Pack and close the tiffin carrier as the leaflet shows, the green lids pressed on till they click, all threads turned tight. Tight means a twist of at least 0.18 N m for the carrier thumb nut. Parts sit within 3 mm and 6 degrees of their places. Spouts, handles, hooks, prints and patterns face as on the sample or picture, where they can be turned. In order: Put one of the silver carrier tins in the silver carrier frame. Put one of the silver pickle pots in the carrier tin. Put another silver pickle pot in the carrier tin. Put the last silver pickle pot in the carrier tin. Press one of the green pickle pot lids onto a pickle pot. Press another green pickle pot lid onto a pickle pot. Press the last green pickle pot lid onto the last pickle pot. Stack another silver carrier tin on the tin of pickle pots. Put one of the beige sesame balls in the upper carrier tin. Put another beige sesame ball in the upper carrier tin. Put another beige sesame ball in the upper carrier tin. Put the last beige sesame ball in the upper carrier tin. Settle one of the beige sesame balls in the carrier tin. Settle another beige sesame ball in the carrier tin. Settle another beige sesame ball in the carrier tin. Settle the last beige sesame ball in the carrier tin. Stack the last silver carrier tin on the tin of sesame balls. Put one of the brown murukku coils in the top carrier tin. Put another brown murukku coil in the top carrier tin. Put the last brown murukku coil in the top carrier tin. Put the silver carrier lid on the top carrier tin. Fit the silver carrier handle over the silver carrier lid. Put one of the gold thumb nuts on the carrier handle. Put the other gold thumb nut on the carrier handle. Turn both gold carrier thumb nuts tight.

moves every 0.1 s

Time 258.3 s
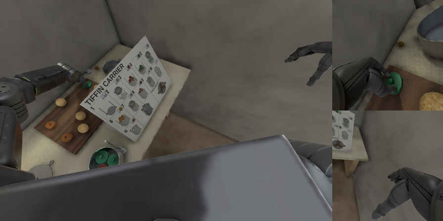C563 R603573319500600500483500599081t513489603i518589604m503590605r489590602l476588586e625563232 L378648372499600500556501417013t513479604i513443605m505464563r492466555l482467550e397568286

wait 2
Lt500497500i500502500
Lt500494500i500504500
hold
Lt500495500i500504500
Lt499496500i500504500
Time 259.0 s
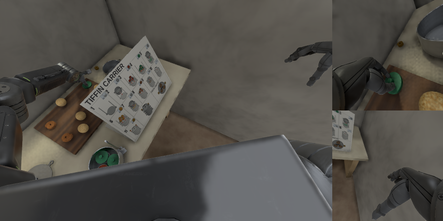C563 R603573319500600500483500599081t513489603i518589604m503590605r489590602l476588586e625563232 L379649372499600500556500417006t513474604i513447605m505464563r492466555l482467550e397568286

Lt499496500i500504500
Lt499496500i500505500
Lt500497499i500503499m500500499
Lt501493497i501507497m500500498r500500498l500500498
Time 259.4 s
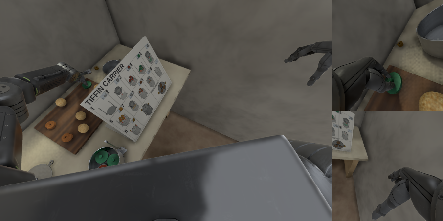C563 R603573319500600500483500599081t513489603i518589604m503590605r489590602l476588586e625563232 L378648372499600500556501417003t512472605i513449606m505464563r492466555l482467550e397568286

Lt502490496i502510496m500500497l501500498
Lr500500497
Lt502489497m500500497l501500498
Li501510497m500500497r500500498
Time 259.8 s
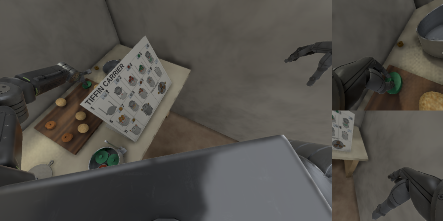C563 R603573319500600500483500599081t513489603i518589604m503590605r489590602l476588586e625563232 L379649372499600500556500417002t513471604i514450605m505464560r492466553l483467548e397568286

Lr500500498l500500498
Lm500500497r500500498l500500498
Lt501489496i502511496r500500498
Lm500500497r500500498l500500498
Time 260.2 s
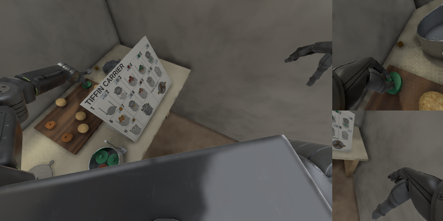C563 R603573319500600500483500599081t513489603i518589604m503590605r489590602l476588586e625563232 L379648372499600500556501417002t513471604i513450605m505463556r492466551l482467546e397568286

L500498499
L503491499500502500500m500500498r500499498l500499498
L508482499500505500500
L518473500500511500500
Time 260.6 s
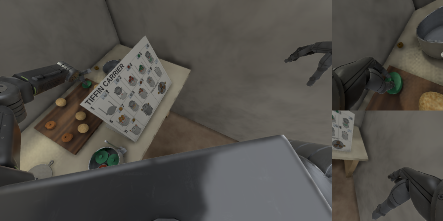C563 R603573319500600500483500599081t513489603i518589604m503590605r489590602l476588586e625563232 L379647372499600500555501417002t513471604i513450605m505463554r492466548l482466544e396566286

L529468501500517500500m500499499r499499499l500499499
L536465501500521500500e488472493
L539465501500522500500
L534470500500520499500
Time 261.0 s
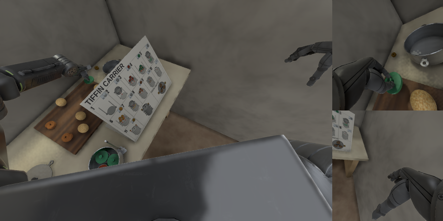C563 R603573319500600500483500599081t513489603i518589604m503590605r489590602l476588586e625563232 L389637372499600500539501408002t513471604i513450605m505462553r491465548l482465543e392558284

L527476500500516499500r500499499
L517485500
hold
hold
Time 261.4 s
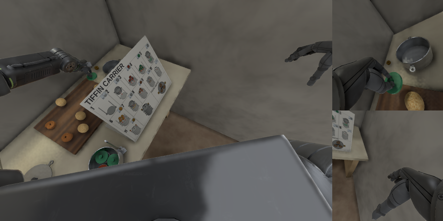C563 R603573319500600500483500599081t513489603i518589604m503590605r489590602l476588586e625563232 L395631373499600501526501403002t513471604i513450605m505462553r491464547l482465543e391555283

hold
hold
hold
B497500503
B488499513
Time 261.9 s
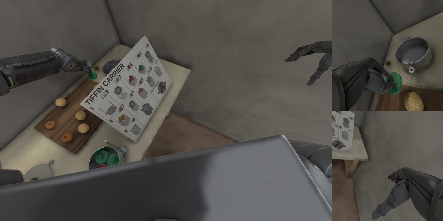C563 R603573319500600500483500599081t513489603i518589604m503590605r489590602l476588586e625563232 L396631373500600500525500403002t513471604i513450605m505462553r491464547l482465543e391555282

B476497528
B463495543
B451493556
B442491566
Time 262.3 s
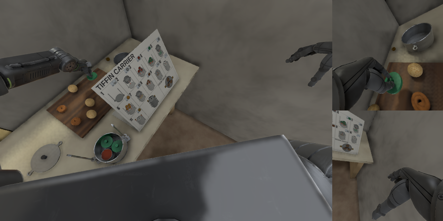C563 R603573318500600500483500599081t513489603i518589604m503590605r489590602l476588586e625563230 L396631372500600500525500403002t513471604i513450605m505462553r491464547l482465543e390554281

B437489573
B435489576
B434489576
B436490573
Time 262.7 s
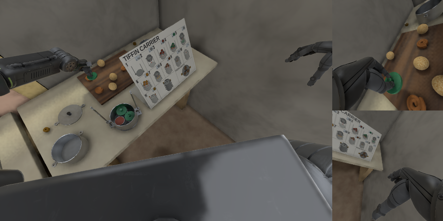C563 R603573319500600500483500599081t513489603i518589604m503590605r489590602l476588586e625563233 L396631373500600500525500403002t513471604i513450605m505462553r491464547l482465543e391555283

B442490568
B450492559
B460494547
B472497532
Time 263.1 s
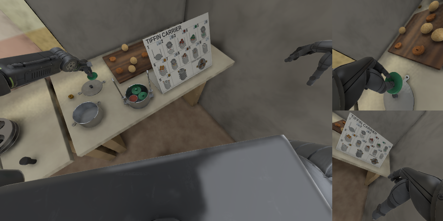C562 R602573320500600500483500599081t513489603i518589604m503590605r489590602l476588586e625563234 L396630374500600501525501403002t513471604i513450605m505462553r491464547l482465543e391555284

B486498517
hold
hold
hold
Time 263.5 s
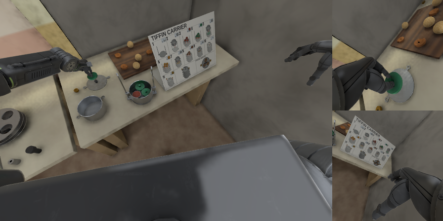C563 R602573320500600500483500599081t513489603i518589604m503590605r489590602l476588586e625563233 L396631373500600500525500403002t513471604i513450605m505462553r491464547l482465543e391555283

hold
L500497496
hold
hold
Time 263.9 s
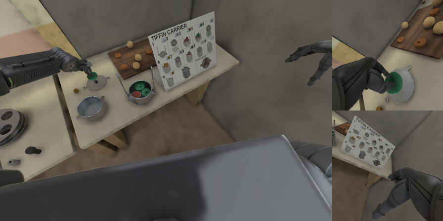C563 R603573319500600500483500599081t513489603i518589604m503590605r489590602l476588586e625563233 L396631373500600501525501403002t513471604i513450605m505462553r491464547l482465543e390555283

hold
L504493503
L511485507500501500500
L525480518500503500500
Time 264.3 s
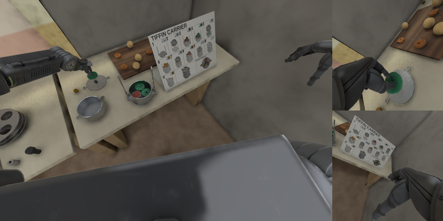C563 R603573319500600500483500599081t513489603i518589604m503590605r489590602l476588586e625563232 L397629373500600500525500403002t513471604i513450605m505462553r491464547l482465543e391554283

L539480529500504500500
L551481537500505500500
L559482538500506500500e543499533
L565482526500506500500
